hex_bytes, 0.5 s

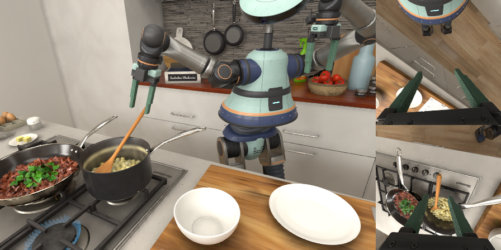R -171 260 734, -30 95 3, 89 29 -36, 47. L 437 176 812, 0 100 0, 96 0 29, 80. Camera 501, -2 41 91, 100 5 0

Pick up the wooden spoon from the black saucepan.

7E97DCADD7FB7C97F6ACA800800800800800800000
